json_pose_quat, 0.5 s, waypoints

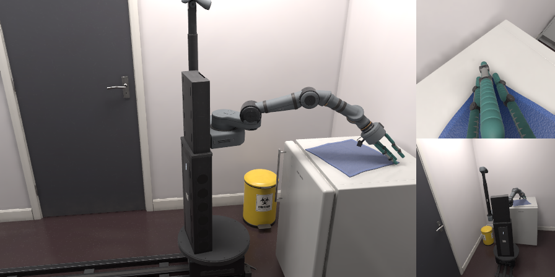R 787 -458 875, 59 -44 -67, -25 -89 37, 37. Base. Camera -541 -1755 1678, 26 88 -39, 96 -28 -1
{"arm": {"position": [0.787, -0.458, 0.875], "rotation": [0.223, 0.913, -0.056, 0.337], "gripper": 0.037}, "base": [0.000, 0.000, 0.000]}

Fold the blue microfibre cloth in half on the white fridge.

{"arm": {"position": [0.783, -0.458, 0.864], "rotation": [0.221, 0.916, -0.054, 0.331], "gripper": 0.013}}
